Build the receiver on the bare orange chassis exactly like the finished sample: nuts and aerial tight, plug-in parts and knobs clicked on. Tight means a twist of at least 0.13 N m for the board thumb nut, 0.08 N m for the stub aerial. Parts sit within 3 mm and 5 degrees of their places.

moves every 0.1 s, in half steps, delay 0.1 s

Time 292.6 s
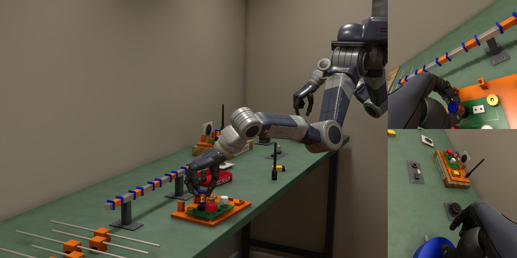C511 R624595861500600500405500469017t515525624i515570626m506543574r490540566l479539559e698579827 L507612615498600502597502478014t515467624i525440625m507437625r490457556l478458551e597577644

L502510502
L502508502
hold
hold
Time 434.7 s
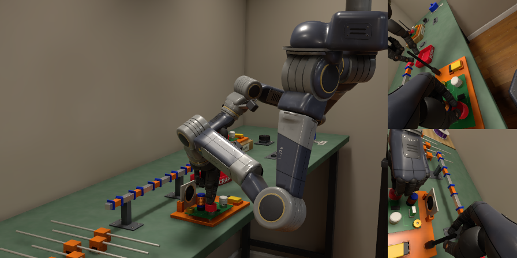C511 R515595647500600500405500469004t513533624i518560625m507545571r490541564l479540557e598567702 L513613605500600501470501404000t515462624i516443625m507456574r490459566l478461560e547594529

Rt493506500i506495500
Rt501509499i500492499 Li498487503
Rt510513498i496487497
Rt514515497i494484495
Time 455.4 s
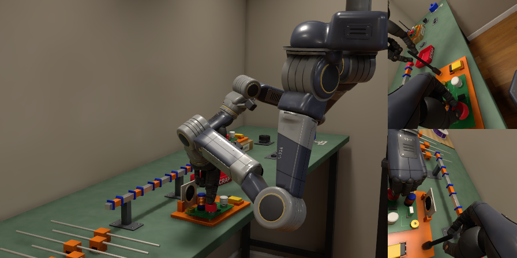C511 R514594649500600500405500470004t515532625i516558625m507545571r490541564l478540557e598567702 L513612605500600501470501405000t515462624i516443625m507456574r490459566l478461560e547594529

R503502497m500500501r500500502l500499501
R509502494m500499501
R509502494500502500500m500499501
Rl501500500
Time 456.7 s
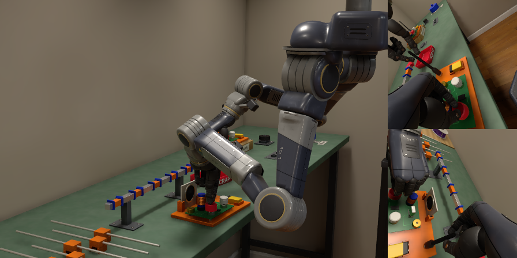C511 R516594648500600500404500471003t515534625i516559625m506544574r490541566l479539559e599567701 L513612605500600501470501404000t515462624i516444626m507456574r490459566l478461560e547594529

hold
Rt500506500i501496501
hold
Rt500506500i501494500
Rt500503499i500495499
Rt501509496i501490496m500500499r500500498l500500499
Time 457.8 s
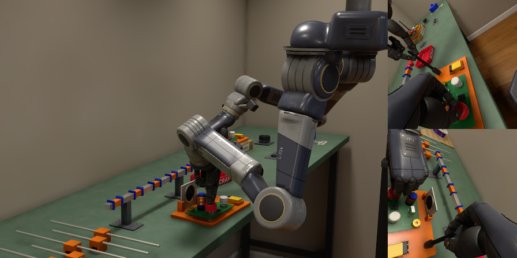C511 R516595648500600500404500471000t513538624i519555626m506544571r490540563l479539556e599568701 L513612605500600501470501405000t515462624i516444625m507456574r490459566l478461560e547594529

R500500500t506517494m500500497r500500497l501501498
Ri503483493m500500497l500500498
hold
Rt506518493m500500497r500501497l500500498
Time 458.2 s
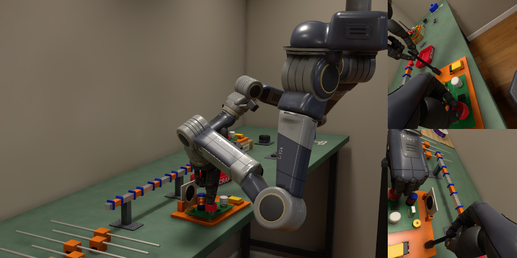C511 R516595648500600500404500471000t513538624i517555626m506544567r490540560l479540554e599568701 L513612605500600501470501405000t515462624i516443626m507456574r490459566l478461560e547594529

hold
Rm500500497l500501498
hold
Rt506512496i502488496m500501498r500501499
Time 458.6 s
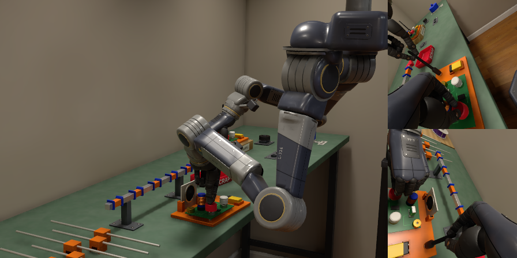C511 R516595648500600500404500471000t513538624i516555626m506544564r490541557l478541552e599568701 L513612605500600501470501405000t515462624i516443626m507456574r490459566l478461560e547594529

Rt505508498i501492498l500501499 Li498488502
Ri501492497m500501500l500501500
Rt503515495i503485495m500500501r500500501l500500501
Rt500501499i501500499m500499502r500499502
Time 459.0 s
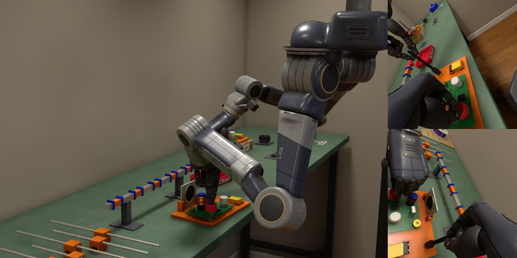C511 R516595648500600500404500471000t514538625i516556626m506545563r490542557l478542551e599568701 L513613605500600501470501404000t515462624i516443625m507456574r490459566l478461560e547594529

Rt499496500i501505500m500499503r500499503l501499502 Li498489503
Rt496496500i502504500l501499502
Rt493499500i505501500m500500502r500500502l501499502
Rt491503500i507497500m500500502r500500502
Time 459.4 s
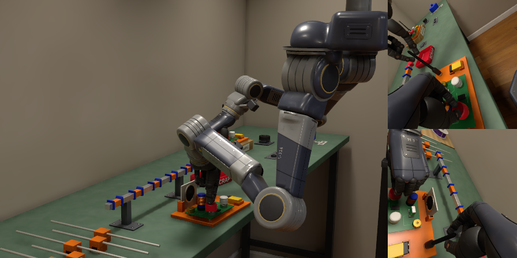C511 R516595648500600500404500471003t510534624i519559626m506544566r490541560l479540554e599568701 L513612605500600501470501405000t515463624i516444626m507456574r490459566l478461560e547594529

Rt493506500i507495500m500500502l500500502
Rt499508499i502493499m500500502r500500502
Rt508511498i497489497 Lt501503501i498487502
Rt514514497i495485495
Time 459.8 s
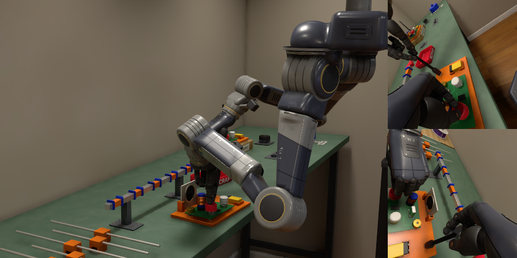C511 R516594648500600500404500471000t506542624i524553626m506544568r491541562l479540556e599568701 L513612605500600502470502405000t515463624i516444626m507456574r490459566l478461560e547594529

Rt515508499i495490497m500500501
hold
Rt514509498
Rt513511496r500499501l500500501
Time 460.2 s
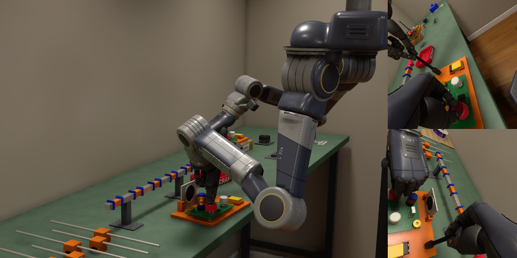C511 R516594648500600500404500471000t509541625i519555627m506544569r491541562l479540556e599567701 L513612605500600501470501405000t515462624i516444626m507456574r490459566l478461560e547594529

Rt513513495i500487495
Rt512515494i500485494
Rt511516493i500484493
Rt510517493i500483493
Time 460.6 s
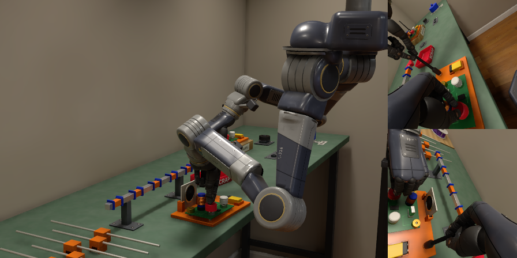C511 R516594648500600500404500471000t511540624i518555626m506544569r491540563l478540557e599567702 L513612605500600501470501405000t515462624i516444626m507456574r490459566l478461560e547594529

Rm500500501
Rt503498500i499501500
Rt503495500i500504500
Rt502493500i500505500
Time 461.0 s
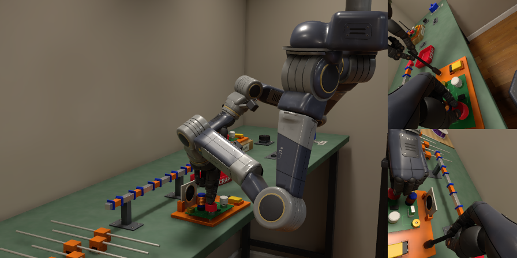C511 R516595648500600500404500471000t512538624i516557626m506544570r491540563l478540557e599568701 L513612605500600501470501405000t515462624i516444626m507456574r490459566l478461560e547594529

Rt500495500i501504499
Rt495499500i505501500
Rt492503500i508498500 Li498488502
Rt491506500i508495500
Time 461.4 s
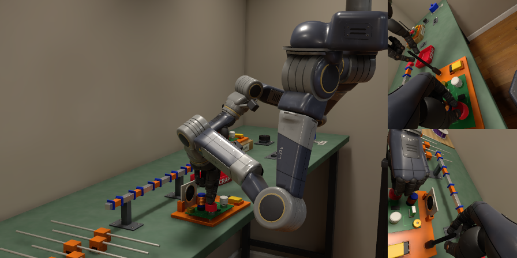C511 R516595648500600500404500471003t509534624i521559626m506544570r491540563l478540557e599568701 L513612605500600501470501405000t515462624i516443626m507456574r490459566l478461560e547594529

Rt495507500i504494500
Rt503510499i499491498 Lt501504501
Rt511513498i495486496
Rt514514497i495484495
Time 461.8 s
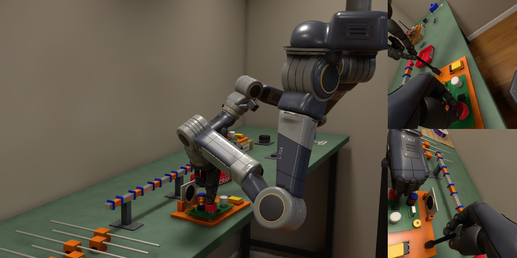C511 R516595648500600500404500471000t507543624i523552626m506544570r491540563l478540557e599568701 L513612605500600501470501405000t515462624i516443625m507456574r490459566l478461560e547594529

Rt514507499i496491497
Rt515508498
Rt514510497i498490496
Rt514512495i499488495 Li498489502
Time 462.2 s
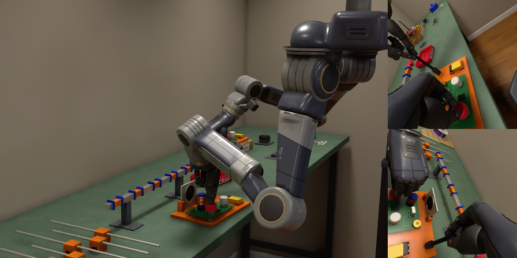C511 R516594648500600500404500471000t509541625i520554627m506544570r491540563l478540557e599568701 L513613605500600501470501405000t515462624i516443625m507456574r490459566l478461560e547594529

Rt512514494i499486494
Rt511514494i500485494
Rt509515493i500484493
Rt509516493 Li498490503
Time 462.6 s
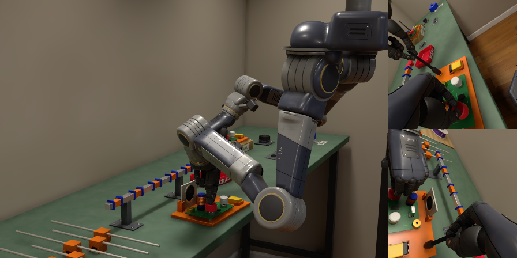C511 R516595648500600500404500471000t512541624i517555626m506544570r491540563l478540557e599568701 L513613605500600501470501405000t515462624i516443625m507456574r490459566l478461560e547594529

Ri502483493
Rt503496501i500502500
Rt502494501i499505500
Rt502494501i500505500
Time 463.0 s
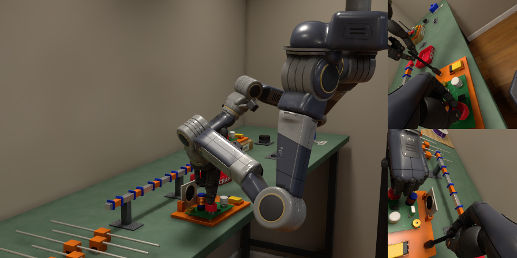C511 R516595648500600500404500471000t512537624i516557626m506544570r491540563l478540557e599568701 L513612605500600501470501405000t515463624i516445626m507456574r490459566l478461560e547594529

Rt498497500i503503500
Rt493501500i507499500 Li498488502
Rt491505500i509496500
Rt493506500i506494500 Li498487502
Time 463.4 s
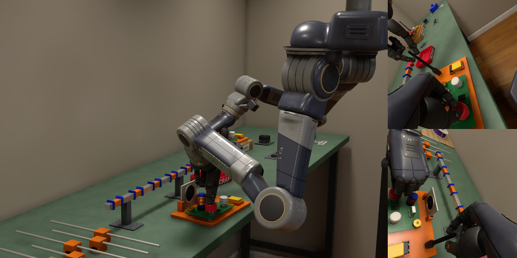C511 R516595648500600500404500471001t507536625i522558626m506544570r491540563l478540557e599568701 L513612605500600502470502405000t515463624i516444626m507456574r490459566l478461560e547594529

Rt500508499i501493499
Rt509512498i496488497
Rt514514497i495485495
Rt515507499i496490497 Lt501503501
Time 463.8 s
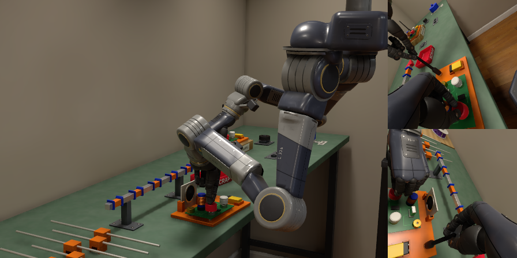C511 R516594648500600500404500471000t508543624i523552626m506544570r491540563l478540557e599568701 L513612605500600501470501405000t515463624i516444625m507456574r490459566l478461560e547594529

Rt514508498
Ri497490496
Rt513512496i498488495
Rt512514495i498487494
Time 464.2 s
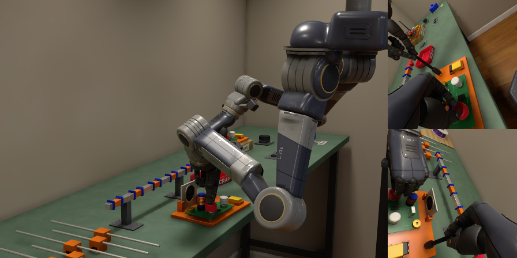C511 R516594648500600500404500471000t510540625i520554627m506544570r491540563l478540557e599568701 L513612605500600501470501405000t515462624i516444625m507456574r490459566l478461560e547594529

Rt512515494i499485494
Rt512516493i500484493
Rt510516493
Ri502483493
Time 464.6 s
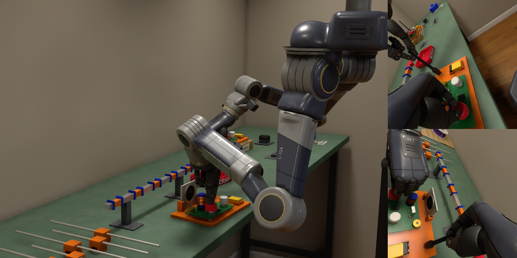C511 R516595648500600500404500471000t512541624i518555626m506544570r491540563l478540557e599568701 L513612605500600501470501405000t515463624i516444625m507456574r490459566l478461560e547594529

Rt502497500i498501500
Rt503494500i498504500
Rt502494500i499505500
Rt500496500i502503499
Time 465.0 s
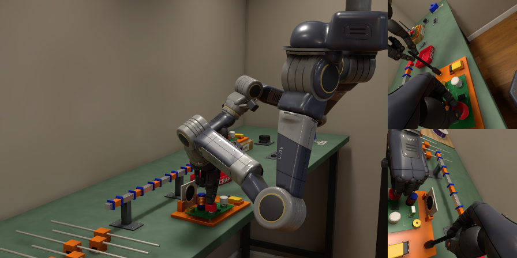C511 R516595648500600500404500471001t514535624i516558626m506544570r491540563l478540557e599568701 L513612605500600501470501405000t515463624i516444625m507456574r490459566l478461560e547594529

Rt495500500i506501500
Rt491503500i508498500 Lt501503502
Rt491506500i508495500
Rt497507500i504493499
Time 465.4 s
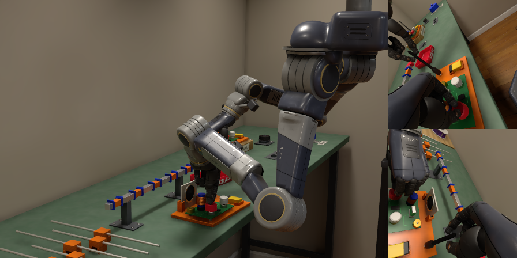C511 R516594648500600500404500471000t505536624i524557626m506544570r491540563l478540557e599568701 L513612605500600501470501404000t515461625i516443626m507456574r490459566l478461560e547594529

Rt505511499i498490498
Rt513514498i495486496 L498526502i498490502
Rt514514497i495485495
Rt514507499i496491497 Lt501505501
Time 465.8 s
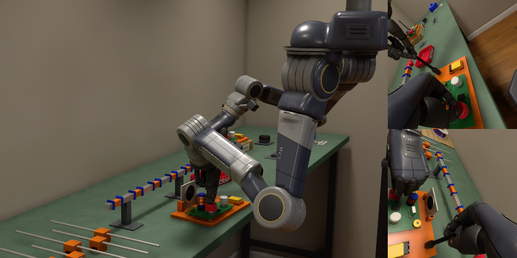C511 R516594648500600500404500471000t507543624i523552626m506544570r491540563l478540557e599568701 L513612605500600501470501405000t515461625i516443626m507456574r490459566l478461560e547593529

Rt515508498i497491496
Rt514510496i497490495 Lt501506501i499491502
Rt514513495i499488495
Rt513515494i499486494 Lt501506501
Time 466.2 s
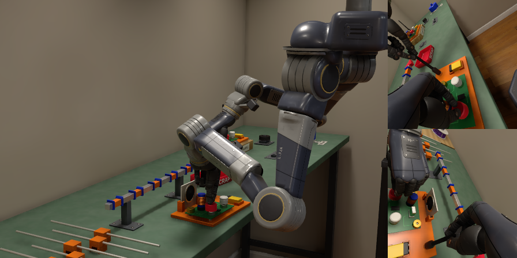C511 R516594648500600500404500471000t510540625i519554626m506544570r491540563l478540557e599568701 L513612605500600501470501405000t515462625i516443626m507456574r490459566l478461560e547594529

Rt511516494i500485494
Rt510517493i500483493
Rt509518493
Li498490502
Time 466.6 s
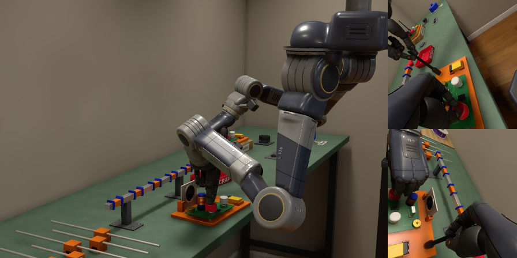C511 R516594648500600500404500471000t512539624i520555626m506544570r491540563l478540557e599568701 L513612605500600501470501405000t515463624i516444625m507456574r490459566l478461560e547594529

Rt503497500i496503500
Rt502494500i495506500
Rt501494500i497505500
Rt497497500i503502500
Rt492502500i507498500
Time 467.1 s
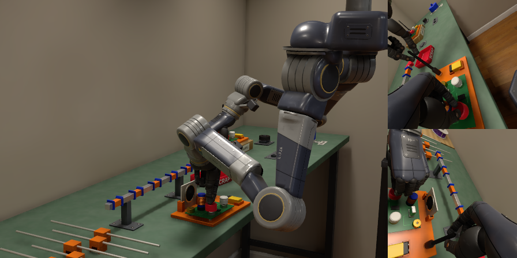C511 R516595648500600500404500471003t513534624i516559626m506544570r491540563l478540557e599568701 L513612605500600501470501405000t515463624i516444625m507456574r490459566l478461560e547594529

Rt491505500i509495500 Lt500505501
Rt494507500i505494499
Rt502509499i500492498
Rt511513498i496487496 Lt500504501
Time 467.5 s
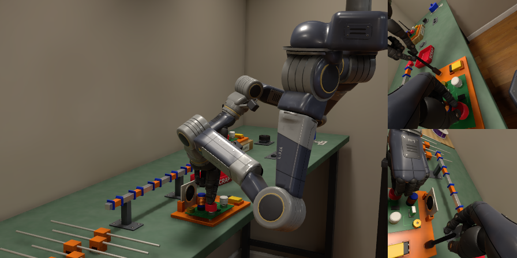C511 R516595648500600500404500471000t504539625i525554626m506544570r491540563l478540557e599568701 L513613605500600501470501405000t515463624i516444625m507456574r490459566l478461560e547594529

Rt515515497i495485495
Rt515507499i496490497 Li498489503
Rt513507498
Rt512508497i498490496
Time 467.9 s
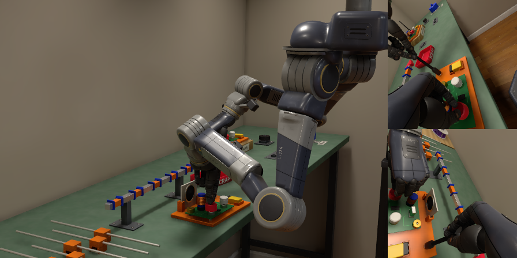C511 R516594648500600500404500471000t510543625i521553626m506544570r491540563l478540557e599568701 L513612605500600501470501405000t515463624i516445626m507456574r490459566l478461560e547594529

Rt512510496i498488495 Lt501503501
Rt511512495i498487494
Rt511514494i499485493 Lt501502501i498487502
hold
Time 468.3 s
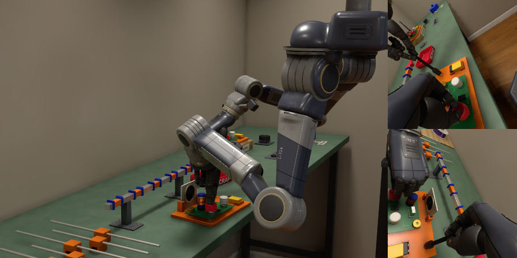C511 R516594648500600500404500471000t510541624i518554626m506544570r491540563l478540557e599568701 L513612605500600502470502405000t515464624i516445626m507456574r490459566l478461560e547594529

Rt510516493
Ri501483493 Lt501502501i498487502
Rt504496500i498502500
Rt504494501i499505500
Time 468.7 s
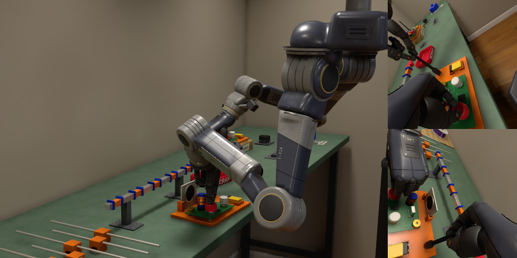C511 R516595648500600500404500471000t511540624i516555626m506544570r491540563l478540557e599568701 L513612605500600501470501405000t515463624i516444625m507456574r490459566l478461560e547594529

Rt503493501i500506500 Lt500502501
Rt499496500i503503500
Rt493500500i506500500
Rt490504500i508496500
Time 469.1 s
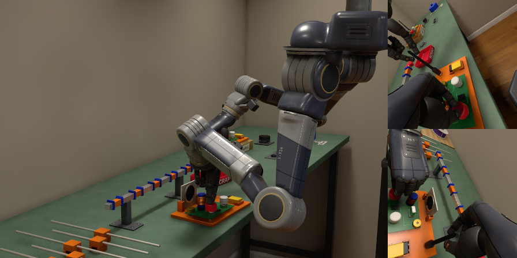C511 R516594648500600500404500471003t513534624i518560626m506544570r491540563l478540557e599568701 L513612605500600501470501405000t515462624i516443625m507456574r490459566l478461560e547594529

Rt491506500i507495500
Rt499508499i503493499 Li498489502
Rt508511498i497489497 Lt500503501
Rt514514497i494485495
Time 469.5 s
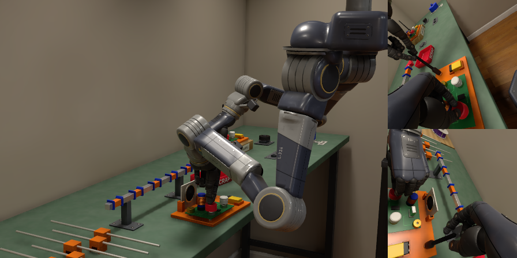C511 R516594648500600500404500471000t505541624i525553626m506544570r491540563l478540557e599568701 L513612605500600501470501405000t515462624i516443625m507456574r490459566l478461560e547594529

Rt515508499i495490497 Li498490502
Ri497491497 Li498490503
Rt515509498i499492497 Lt500504502
Rt513512496i499490496 Lt500504501
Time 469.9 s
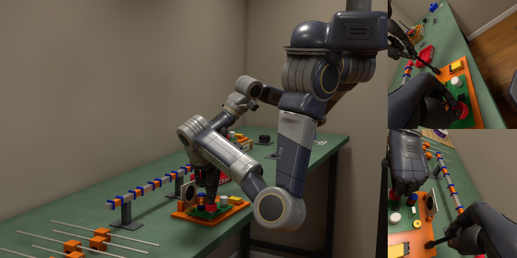C511 R516594648500600500404500471000t509540625i520554626m506544570r491540563l478540557e599567701 L513612605500600501470501405000t515462624i516443626m507456574r490459566l478461560e547594529

Rt513514495i499487495 Li498489502
Rt512515494i499485494
Rt511516493i500484493
Rt511517493i501483493
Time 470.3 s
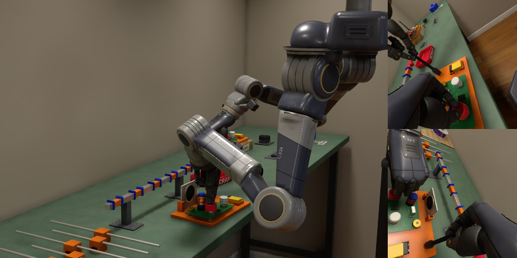C511 R516594648500600500404500471000t511540625i517555626m506544570r491540563l478540557e599568701 L513612605500600501470501405000t515463624i516444626m507456574r490459566l478461560e547594529

hold
Rt503499500i500501500
Rt502496500i499503500
Rt502494500i499505500 Li498488502
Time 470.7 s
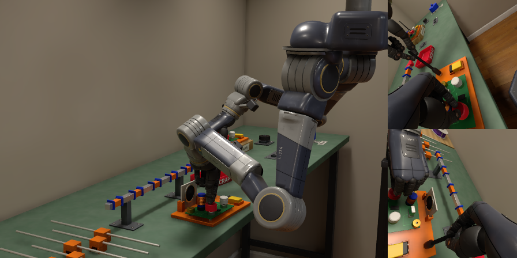C511 R516595648500600500404500471000t512539624i516556626m506544570r491540563l478540557e599568702 L513612605500600501470501405000t515463624i516444626m507456574r490459566l478461560e547594529

Rt500496500i501503500
Rt496499500i505501500
Rt492503500i508498500
Rt491505500i508495500
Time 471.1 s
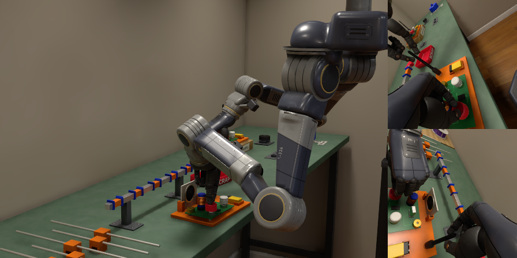C511 R516595648500600500404500471003t511534624i519559626m506544570r491540563l478540557e599568701 L513612605500600501470501405000t515462624i516444625m507456574r490459566l478461560e547594529

Rt495507500i505494499
Rt503509499i499491498
Rt512513498i495486496
Rt515514497i495485495
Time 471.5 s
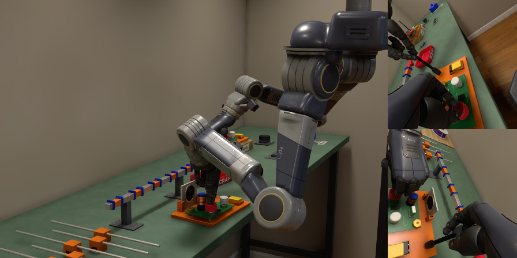C511 R516595648500600500404500471000t506542624i524552626m506544570r491540563l478540557e599568701 L513612605500600501470501405000t515462624i516444625m507456574r490459566l478461560e547594529

Rt514507499i496491497
Rt514508498i497491496
Rt514510497i497490496
Rt513512496i498488495
